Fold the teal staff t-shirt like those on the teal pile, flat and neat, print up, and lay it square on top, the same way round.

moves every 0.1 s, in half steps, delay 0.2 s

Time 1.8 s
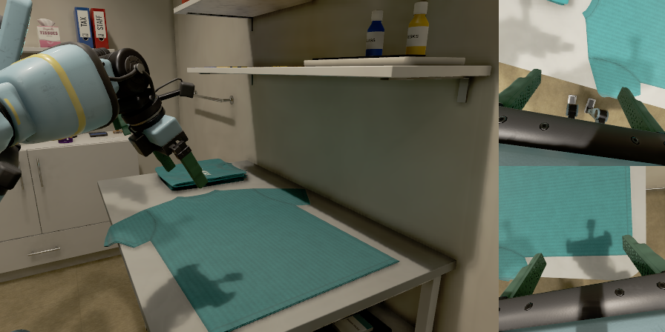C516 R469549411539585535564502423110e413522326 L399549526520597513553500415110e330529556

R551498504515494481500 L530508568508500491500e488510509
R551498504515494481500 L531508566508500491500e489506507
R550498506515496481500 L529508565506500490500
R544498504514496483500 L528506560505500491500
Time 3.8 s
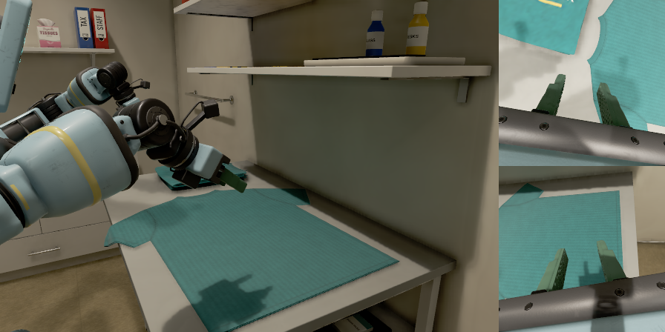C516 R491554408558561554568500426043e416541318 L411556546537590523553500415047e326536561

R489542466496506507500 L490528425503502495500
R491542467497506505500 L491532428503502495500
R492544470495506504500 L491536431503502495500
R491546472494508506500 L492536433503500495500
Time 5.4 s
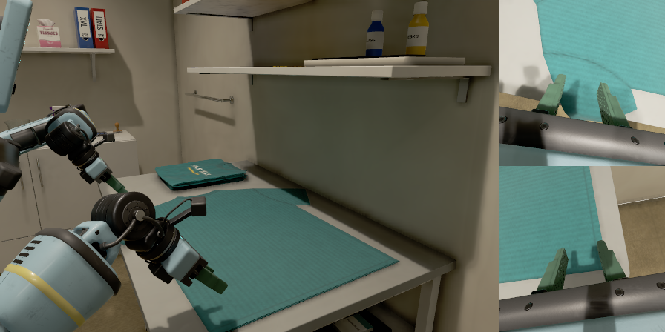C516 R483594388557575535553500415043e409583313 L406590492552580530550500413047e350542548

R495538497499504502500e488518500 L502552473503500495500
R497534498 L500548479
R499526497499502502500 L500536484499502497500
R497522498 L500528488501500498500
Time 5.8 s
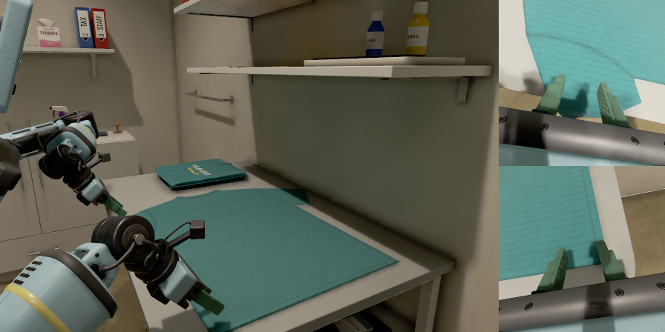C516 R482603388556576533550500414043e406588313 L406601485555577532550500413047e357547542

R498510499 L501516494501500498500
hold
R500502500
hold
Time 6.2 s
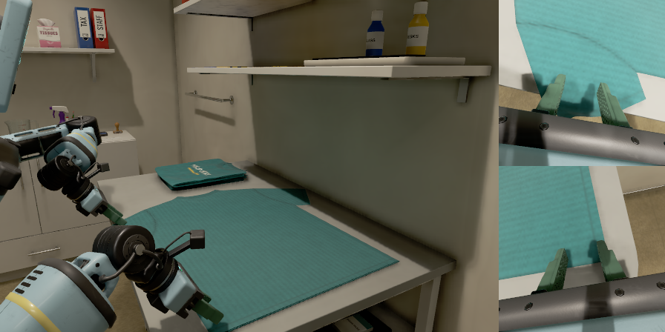C516 R482607387556577532550500413043e405590313 L406607483556577532550500413047e360551540

hold
L500502500
R502504501 L500506500
R502508501 L500510500
R503512499 L502512501
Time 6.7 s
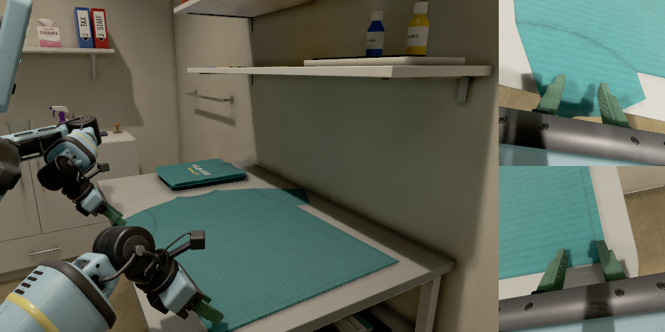C516 R482607387556577532550500413043e405590313 L406607483556577532550500413047e360551540

R501514498 L502514501
R500514500 L502516501
R502512501 L502516501
R502512501 L502516501
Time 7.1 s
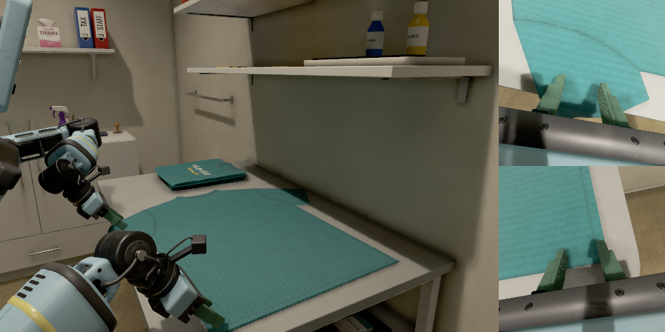C516 R482609387556577532550500413043e404591313 L406609483556577532550500413047e361553540

R502512501 L502514501
R500510500 L500510500
R500510500
L502508501
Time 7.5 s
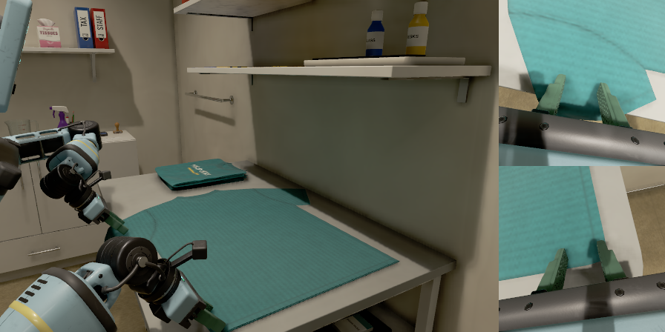C516 R482612387556576532550500413043e404592313 L407613484556577532550500413047e361555540

hold
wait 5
R500510504499500502497 L502506501499500502497
R498510508 L503506499
R494508510501500503500 L504506498499500502497
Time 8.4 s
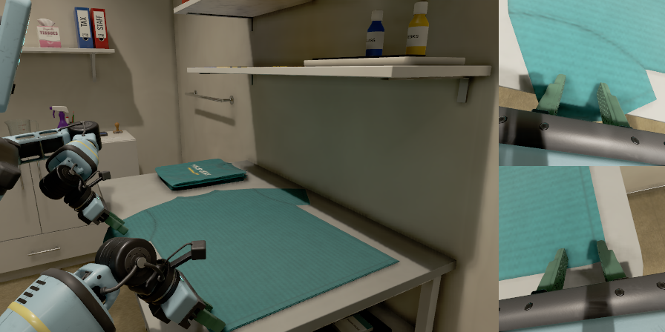C516 R482612387557576532550499413043e404592313 L406613484556576532550500413047e361555540

R493508512 L502506497499500502497
R493508512 L502506497
R493508512 L504506498500500500497
R493508512501500503497 L505506496
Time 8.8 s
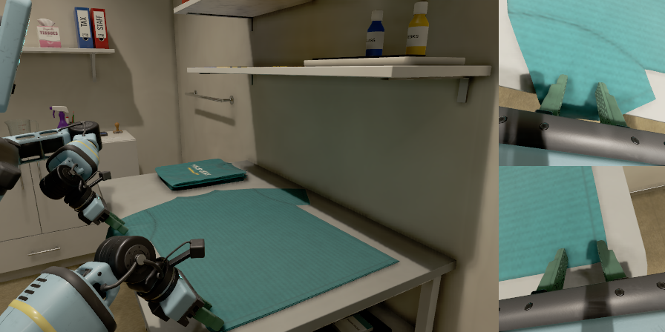C516 R481612389557576532549499413042e404591313 L407613483556576532550500413041e361555540

R493508512 L502506497499500502497
R495508509501498503497
L501506498499500502497
R498508503501500503497
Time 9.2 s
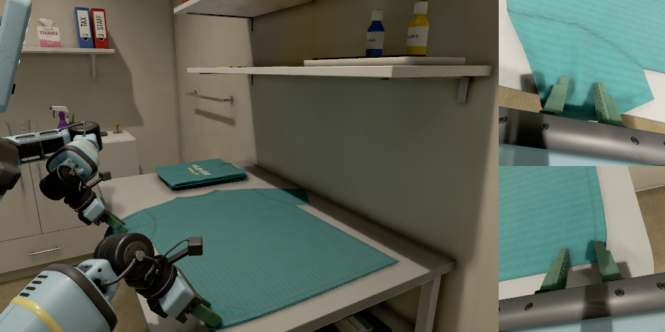C516 R480612391557576531549499413035e405591313 L407613483556576533550500413036e362555539

L500506500499502502497
R499508502501500503497
L500506500499500502497
R499508502501498503497
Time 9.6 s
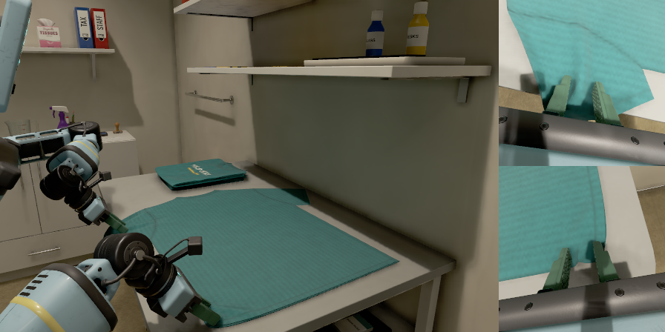C516 R480612391557576532549499413031e405591313 L407613482556576532550500413032e362556539

L500506500500500500497
R499508502499500502497
L500506500499500502497
R499508502501500503497
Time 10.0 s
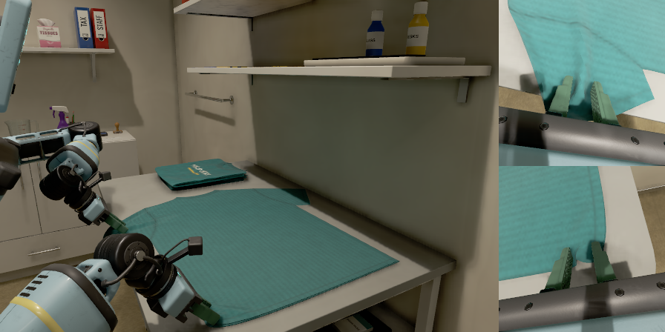C516 R480612391557576532550500413027e405591313 L407613482556576532550500413028e362556539

L500506500499500502497
R500508500501500503497
L500506500499500502497
R499508502499500502497
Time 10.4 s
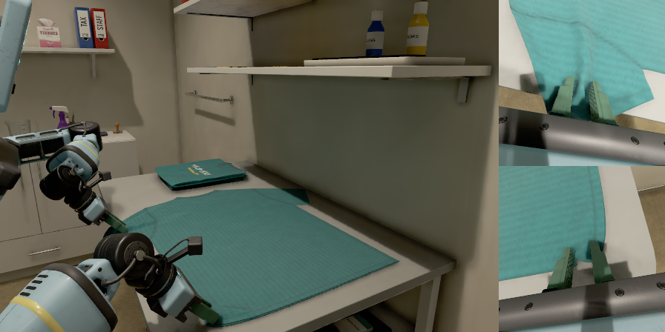C516 R480612391557576532550500413023e405591313 L407613482556576532550500413023e362556539

L500506500499502502497
R499508502501500503497
L500506500499500502497
R500508500499500502497 Le501494498
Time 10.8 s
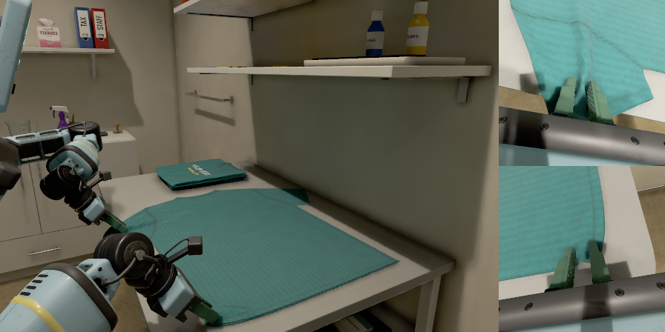C516 R480612391557576532549499413019e405590313 L407613482556576532550500413019e362556539

L500506500500500500497
R499508502501500503497
L500506500499500502497
R499508502501500503497
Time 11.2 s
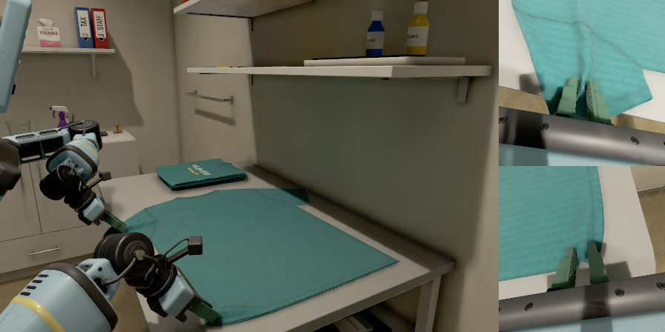C516 R480612391557576532549499413016e405591313 L407613482557576532550500413015e362555539

L500506500499500502497
R499508502499500502497
L500506500501500503497
R500508500501498503497
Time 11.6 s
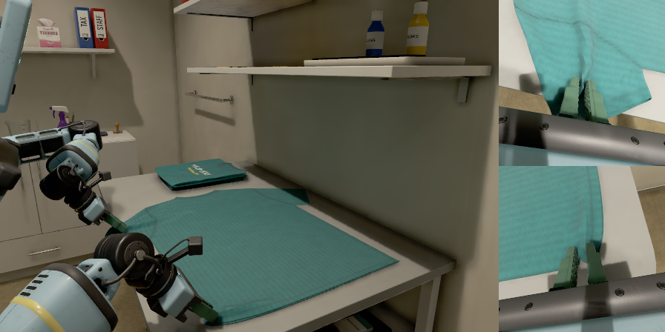C516 R480612391557576532549500413012e405591313 L407613482556576532550499413010e362555539

L500506500499500502497
R500508500499500502497
hold
R500508500499500502497
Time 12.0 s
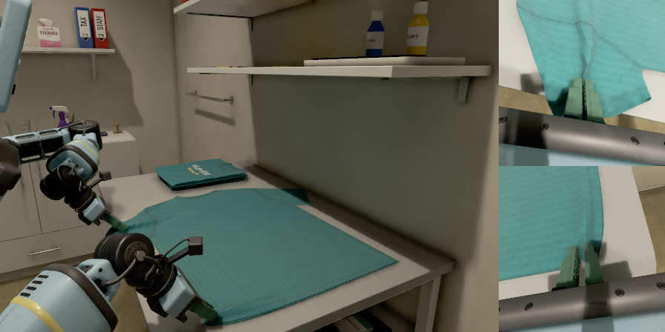C516 R480612391556576532550500413005e405591313 L407613482556576532550500413003e362555539

hold
L500506500499502502507
hold
hold
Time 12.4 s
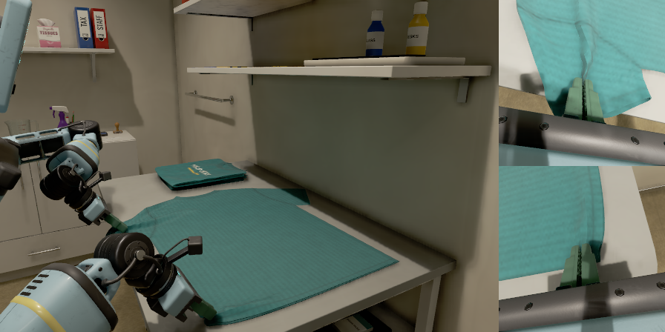C516 R480612391556576532550500413003e405591313 L407613482556576532550500413003e362555539

R501508498499500502507
hold
R501508498499502502490 L500506500500500500490
R500506500
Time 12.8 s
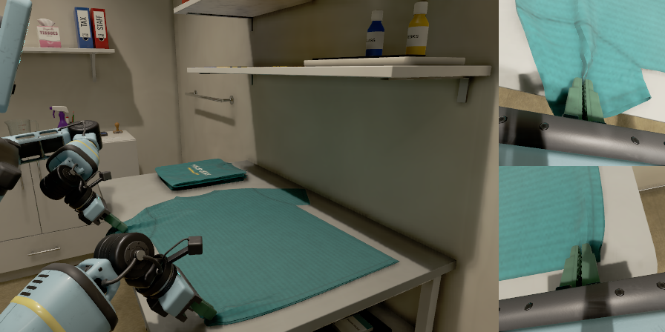C516 R480612391556576532550500413003e405591313 L407613482556576532549500413003e362555539

R499506502499500502500 L501504498501500503500
hold
R498506503
hold
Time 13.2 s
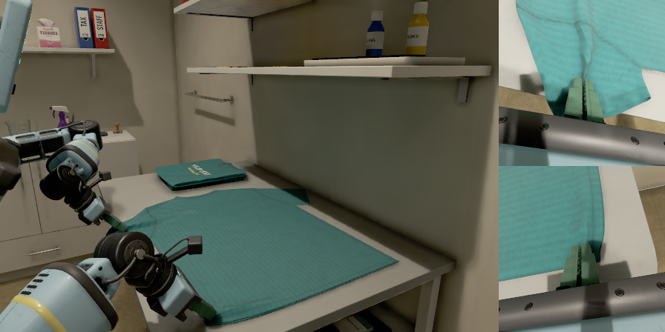C516 R480612391557576532550499413003e406590313 L407613482556576532550500413003e362555539

hold
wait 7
R501502503500500504500 L503494502498500503500
R502496504499500506500 L506484501497500505500
R504490505496500507500 L509476505496500507500
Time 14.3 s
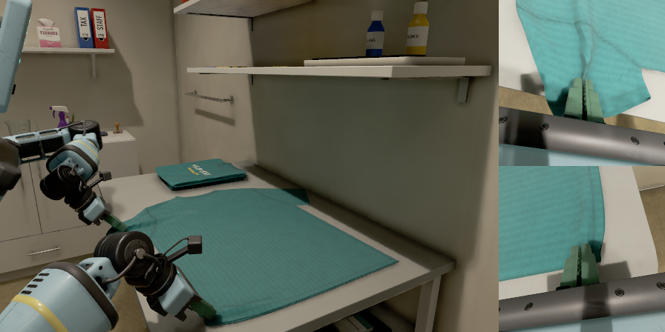C516 R480612391557576532549499413003e406590313 L407613482556576532550500413003e362555538

R506486506495498509500 L512470507494500510500
R509482508494498510500 L517466510493500512500
R512482507493500512500e534392501 L521464512492500514500
R511484504493500512500e527350502 L521468512493500512500
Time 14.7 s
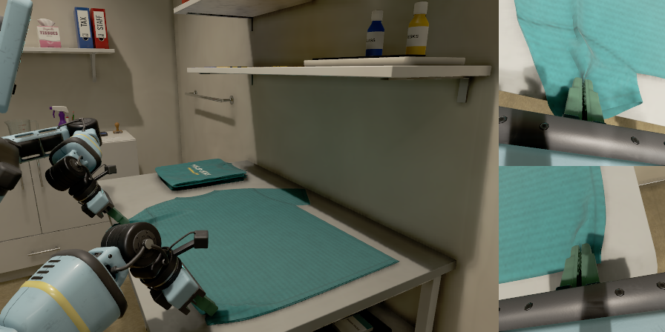C516 R481610392552580530550500413003e410583314 L409608483551580530550500413003e360552540

R510486503496500511500e518348513 L519474511492500509500
R510486503497500510500e516384525 L517476510494500510500
R512486507494500510500 L523470513493500512500
R517484507493500512500 L528466516492500514500
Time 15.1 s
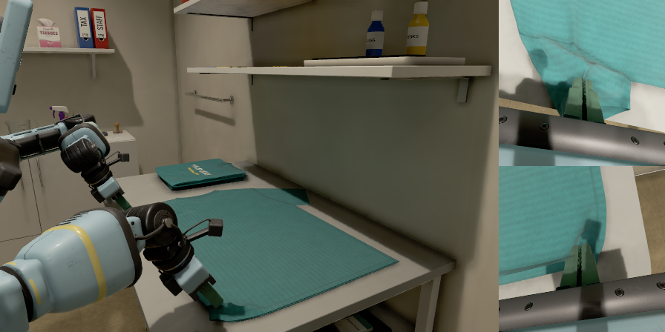C516 R483606393545585526550500413003e416555315 L414601486544586525550500413003e358549542

R519482511493500512500 L531464518492500514500
R521480512493500512500 L533466519492500514500
R522482510492500514500 L535466520491500516500e505484491
R522484510492500514500 L536466521491500516500
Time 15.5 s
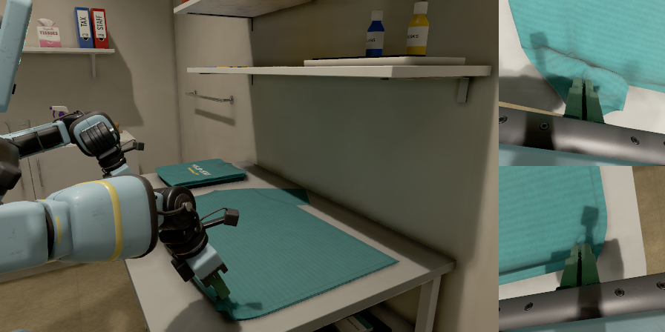C516 R487602396537591521550500413003e422535326 L420593490534592519550500413003e358546542

R521484512492500514500 L538468522491500516500
R521486512492500514500 L538470522491500516500
R522486510493500512500 L540472523492500514500
R524486511493500512500 L542472524492500514500
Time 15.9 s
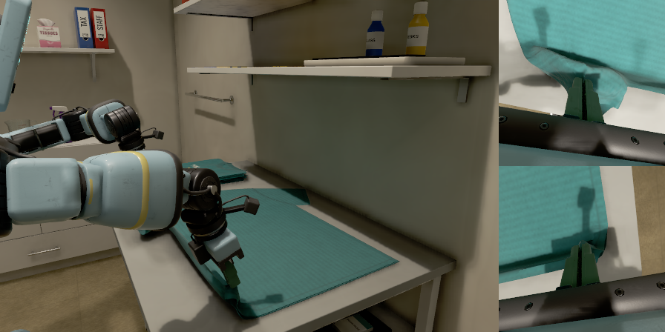C516 R491599398528595516550500413003e425529334 L428587494523596513550500413003e360544539

R524488511492500514500 L542476524494500515500
R524490511492500514500 L540480523494500515500
R522494510492500509500 L535486520493500512500
R516496509493500508500 L529490517494500510500
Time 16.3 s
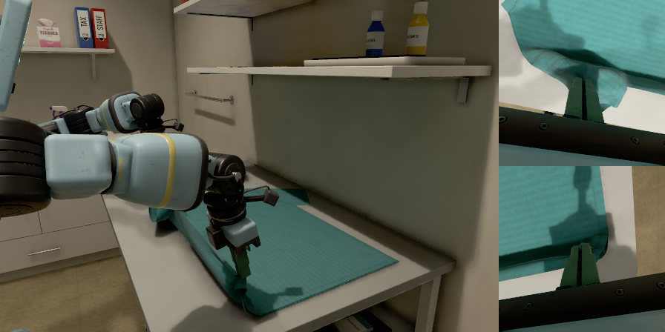C516 R497595401516598510550500413003e432526347 L438580500510599506550500413003e366542529

R512498507496500507500 L523496513496500507500
R509500505497500505500 L516500509497500505500
R505502503 L510502506
hold
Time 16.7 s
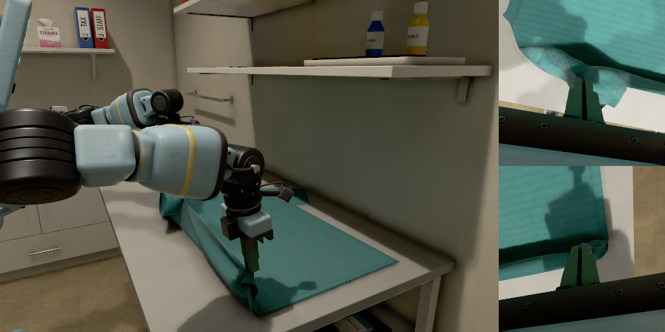C516 R500595403511599506550500413003e434526353 L443578503503600502550500413003e370542522

hold
hold
hold
hold
hold
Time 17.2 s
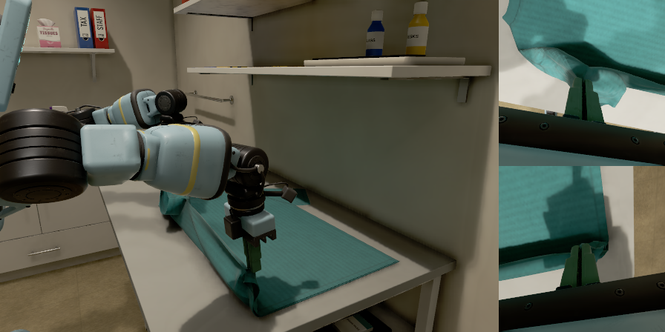C516 R500595403510599505550500413003e435526354 L444579503502600501550500413003e371542520

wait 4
R498500499 L497500501
R497500501 B501499500
R496500500 L496500500499500502500 B502499500
R496500500 L496500500 B503498500
R493500500 L492500502 B503498500
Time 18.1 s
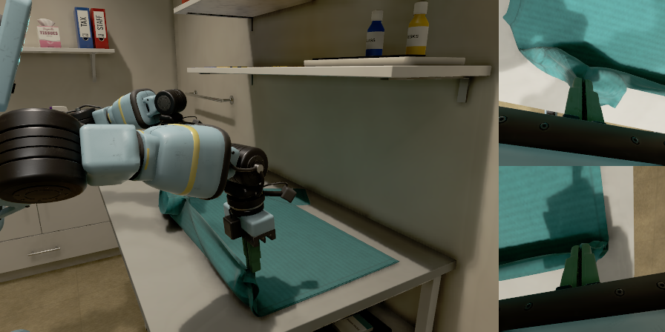C516 R500595404510599505550500413003e435526354 L444579503502600501550500413003e371542521

R490500501 L490500501 B504498499
R487500502 L488500500 B504497499
R489500503 L486500501 B505496499
R487500502 L483500502 B506496500
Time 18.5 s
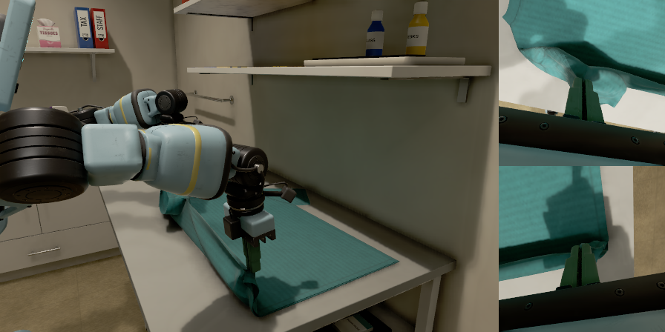C516 R500595403510599505550500413003e436525353 L444579503502600501549500413003e372542523

R485500503 L483500502 B507496500
R482500503 L482502503e486492520 B507495499
R480500502 L480500502e485496522 B508495499
R478500501 L478498501e488498521 B509494499
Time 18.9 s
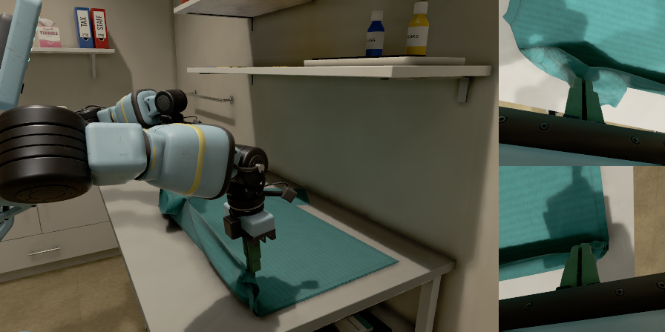C516 R500595404510599505550500413003e438525351 L444579503501600500549500413003e373543527

R479500504 L477500503500498500500e487504523 B509494499
R477500503 L477500503e484502523 B509494499
R474500501 L474500501 B510493499
R475496504502498501500 L473498503 B511493499
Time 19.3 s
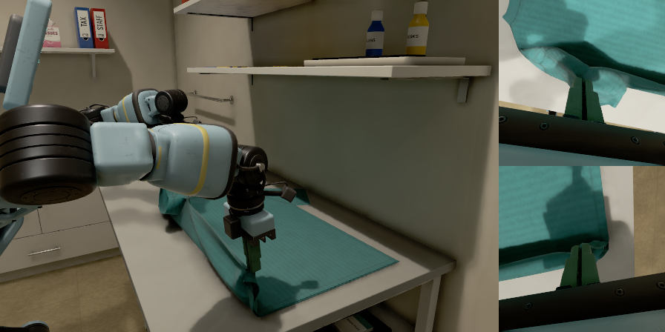C516 R500595403510599505549499413003e440524348 L444579503502600501550500413003e374542531

R475502504 L473502503 B511493499
R472502505 L471502502 B511492499
R470500504 L468500503 B512492499
R470500504 L468498503 B513492499
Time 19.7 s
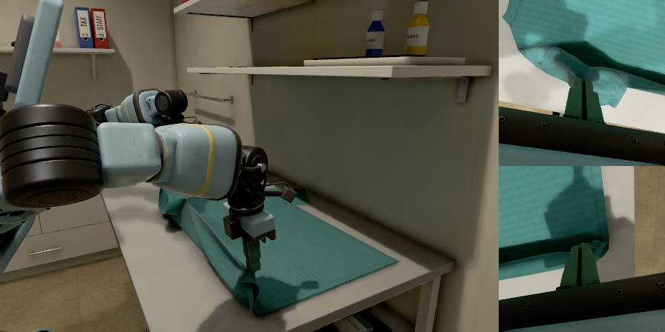C516 R500595403510599506550500413003e444523345 L444579503502600501550500413003e377543536

R469500505 L467500504 B513492499
R469500505 L467502504 B513491499
R467500504500498500500 L467500502 B513491498
R468500503 L467500502 B513491498
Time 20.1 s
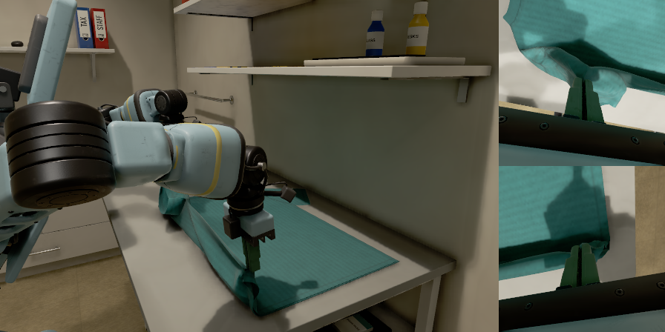C516 R500595404510599506549500413003e448522342 L444579504502600501549500413003e379543541

R467500504 L465500505500498500500 B514491499
R465498505 L463500504 B514491499
R465500505 L464500502 B514491499
R466500503 L464500502e475494520 B514490499
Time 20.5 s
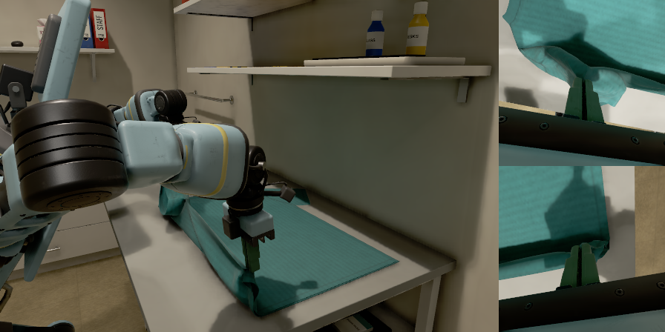C516 R500595404510599506550500413003e453522338 L444579503502600501550500413003e382544546

R466500503 L464500502 B514490499
R467500504499498502500 L465500505 B514490498
R465500505 L463500504499498502500 B515491498
R465500505 L463500504 B515491499
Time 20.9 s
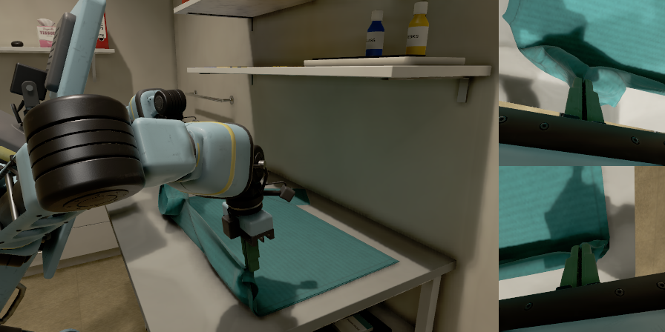C516 R500595403510599505550500413003e458520335 L444579503502600501549500413003e385543550

R467500504 L465500505 B514491499
R467500504 L464500502 B514490498
R466500503 L465500501 B514490498
R466500503 L466500503 B514491499
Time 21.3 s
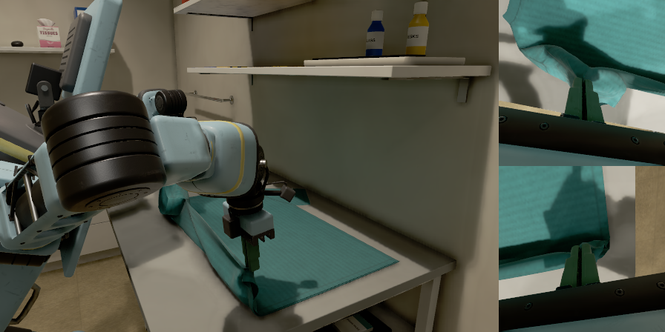C516 R500595404509599505550500413003e463520333 L444579503502600500550499413003e388544553

R467500504500498500500 L466500503 B513492499
R467498504 L465500505 B513491499
R467498504 L466500503 B513491499
R470502504 L469500501502498501500 B513492499
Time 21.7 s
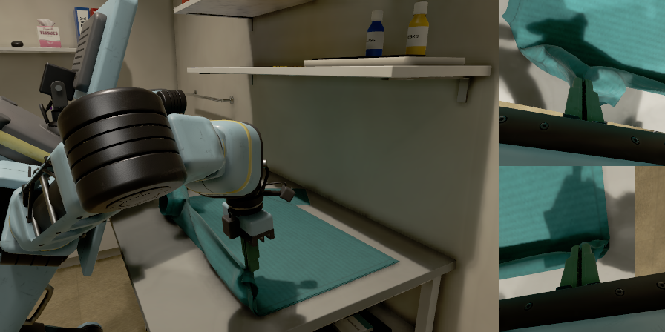C516 R500595403510599505550499413003e469519331 L443579503502600500549500413003e391545556

R472500505 L470500504 B512492498
R472498505 L470500504 B512492498
R471500502 L469500501 B511492499
R473502503 L473500503 B511493499
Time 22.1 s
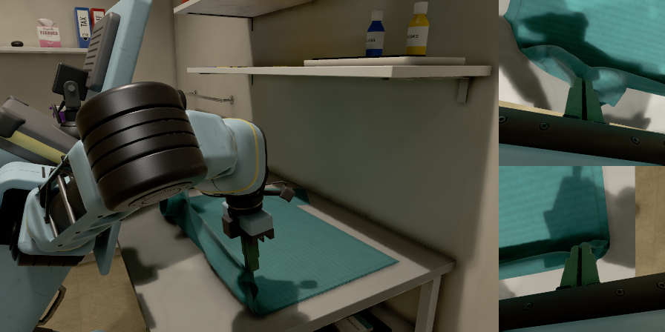C516 R500595403510599505550499413003e474518330 L444579503502600501550500413003e394545558

R475500504 L475500504 B511493499
R476498505 L475500504 B510493499
R477500503502498501500 L476500502 B509494499
R478500501 L477498500 B509494499
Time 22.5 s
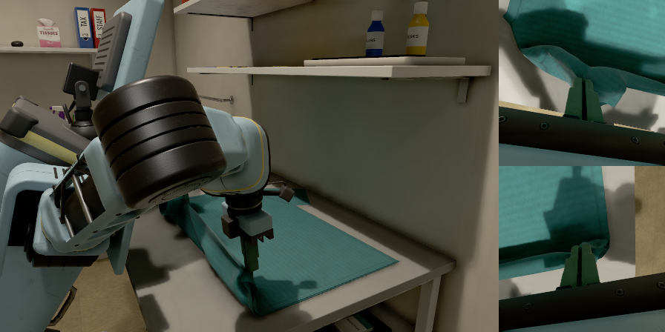C516 R500595403510599505549499413003e478516329 L444579503502600501550500413003e396545560

R480500502 L478500501 B508494499
R482500503 L480500502 B508495500
R483500502 L483500502e480492507 B507496500
R483500502e494492506 L485500503e484494504 B506496499
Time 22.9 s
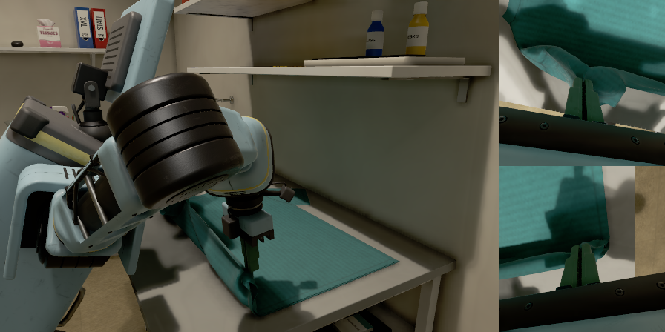C516 R500595403509599506550500413003e482516328 L444579503501600501549500413003e398545561

R486500501 L486498501 B506496499
R488498500 L486500501500498500500 B505496500
R490500501 L487502502 B505497500
R490500501 L490500501 B504498499
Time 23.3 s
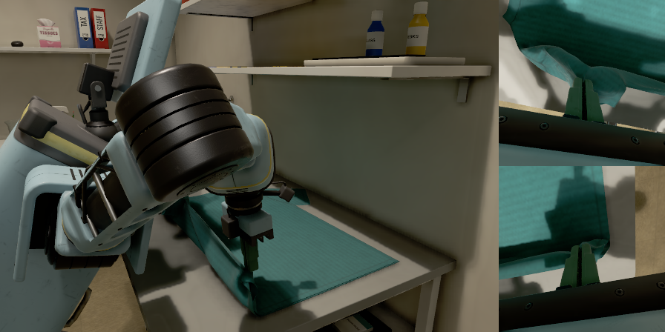C516 R500595403510599506550500413003e484514328 L443579503502600501549500413003e398544561

R492500502 L493500500 B503498499
L495500501 B502498500
R497500501 L496498500
B501500500
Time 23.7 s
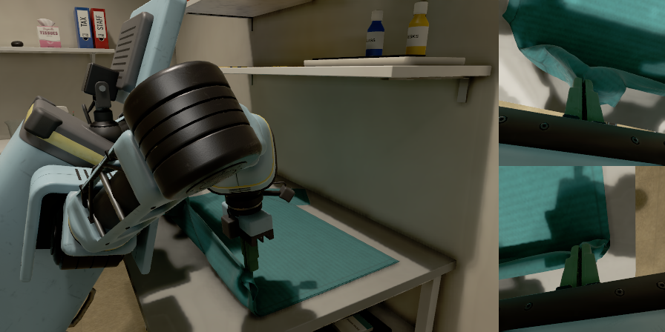C516 R500595403510599506550500413003e485514328 L443579503502600501550500413003e399545562

hold
R500500500
hold
hold
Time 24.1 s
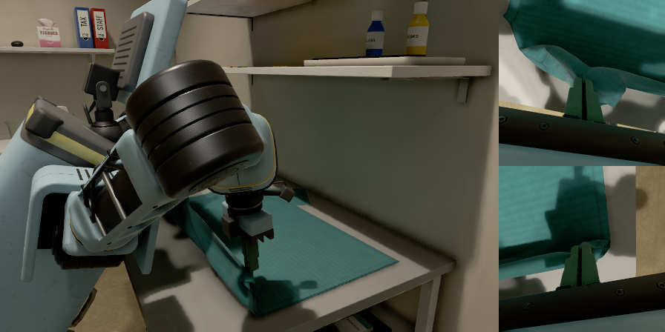C516 R500595404510599506550500413003e486513328 L443579503502600501550500413003e399545562

hold
hold
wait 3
R507502504499500502500 L509504505499500502500
R513504505497500505500 L520506509497500505500e503498499
